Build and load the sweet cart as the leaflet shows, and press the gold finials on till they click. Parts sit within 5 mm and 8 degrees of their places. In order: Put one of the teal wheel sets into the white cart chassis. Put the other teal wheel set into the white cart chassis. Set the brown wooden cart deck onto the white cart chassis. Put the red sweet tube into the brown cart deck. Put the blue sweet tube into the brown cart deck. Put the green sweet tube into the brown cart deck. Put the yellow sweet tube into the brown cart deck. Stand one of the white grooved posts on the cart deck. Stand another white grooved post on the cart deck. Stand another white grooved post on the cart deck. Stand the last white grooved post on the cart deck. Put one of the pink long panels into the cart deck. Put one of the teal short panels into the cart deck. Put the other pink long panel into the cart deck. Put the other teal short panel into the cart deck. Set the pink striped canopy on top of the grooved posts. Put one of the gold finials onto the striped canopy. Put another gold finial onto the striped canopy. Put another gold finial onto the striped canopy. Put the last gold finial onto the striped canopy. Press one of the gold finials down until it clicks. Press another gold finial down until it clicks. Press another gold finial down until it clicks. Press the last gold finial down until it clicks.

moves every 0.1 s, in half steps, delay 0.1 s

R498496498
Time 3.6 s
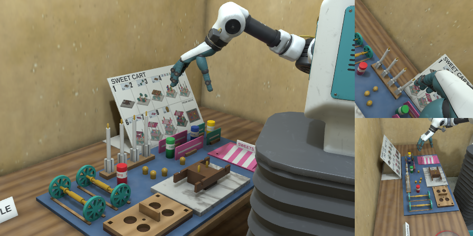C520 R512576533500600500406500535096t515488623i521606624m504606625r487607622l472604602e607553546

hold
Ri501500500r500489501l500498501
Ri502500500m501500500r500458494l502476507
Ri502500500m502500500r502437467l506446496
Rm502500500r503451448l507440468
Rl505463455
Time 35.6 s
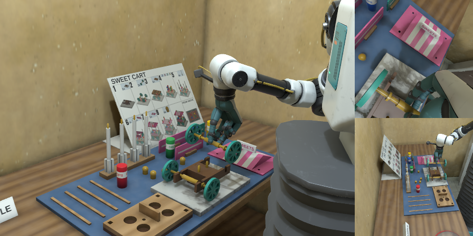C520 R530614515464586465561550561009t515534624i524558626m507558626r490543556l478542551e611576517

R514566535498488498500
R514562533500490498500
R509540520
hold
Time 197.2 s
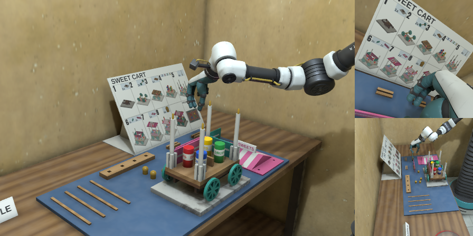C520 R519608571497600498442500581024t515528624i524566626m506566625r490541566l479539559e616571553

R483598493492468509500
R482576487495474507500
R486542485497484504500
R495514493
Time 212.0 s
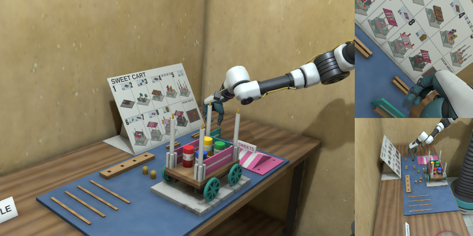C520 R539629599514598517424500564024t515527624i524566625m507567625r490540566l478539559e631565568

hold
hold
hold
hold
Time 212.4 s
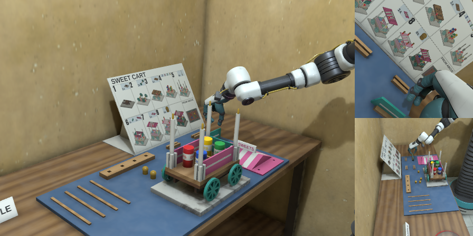C520 R539629599514598517424500565024t515527624i524566625m507567625r490540566l478539559e632565568

R502522500
R502544500t500505500i500496500m500495500
R502554498
R500540498i500496500m500495500
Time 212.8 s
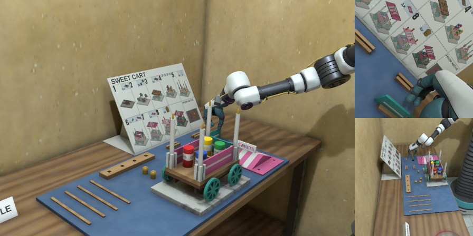C520 R540635599514598516424500565019t515530624i524564625m507564625r490540566l478539559e631568565

R501522496502500500500t500505499i499499500m500498499
Rt500501500m499500500
Rt500506498i499497499m499497499r500500499l501500499
Rt500503500i500496500m500496500r500500501l501500500
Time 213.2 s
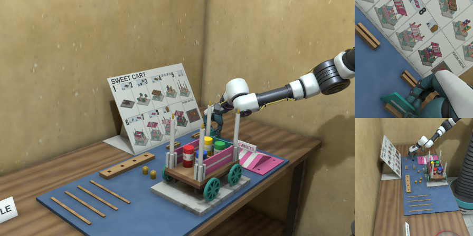C520 R540639599514597517424500565012t515534624i523562625m506561625r490540566l478539559e630572561

hold
Rt500501501i501497501m500497501r500500501
Rt500502500i500496500m500496500
Rt500503500i500495500m500496500
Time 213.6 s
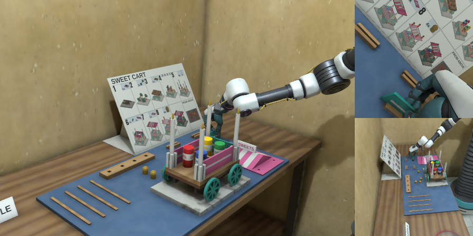C520 R540639599514597517424500565004t515537624i524557626m506556625r490540567l479539559e630572561

Rt500504500i500494500m500495500
Rt500502499i500499499m500499499
Rt501509497i499497498m500497498r500500498l500501498
Rt502516494i498495497m499494496r500500497l500500497
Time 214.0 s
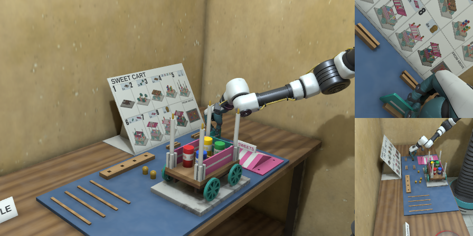C520 R540639599514597517424500565001t515538624i524554626m506554625r490540566l479539559e630572561

Rt502516494i498493497m499493496r500500497
Ri498492497m499492496r500500497l501500497
Rr500500497
Rr500500497l501501498
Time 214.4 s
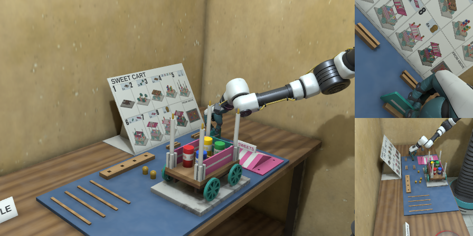C520 R540639599514597517424500565000t515540624i523554625m506554625r490540562l479539556e630572561

Rr500500497l500500498
hold
Rr500501497l500500498
R500488498
R500474498
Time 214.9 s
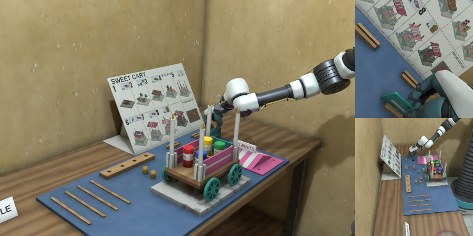C520 R540639599514597517424500565000t515540624i523554625m506554625r491540558l479540553e630572561

R500460498500496500500r499501499l500501499
R501450492498490498500
R496444475497480495500
R487438447497470495500t501515494r500501499l500501499
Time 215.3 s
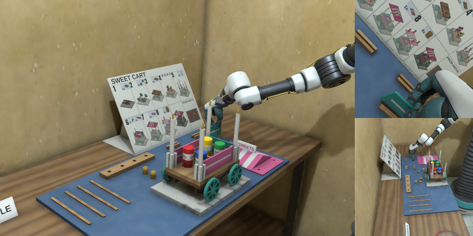C520 R540632598514597517421501561000t515540624i523554625m506554625r490541557l479541552e631568566

R477434425497462495500
R472430411497462493500
R464426406497464493500
R461428403497468493500
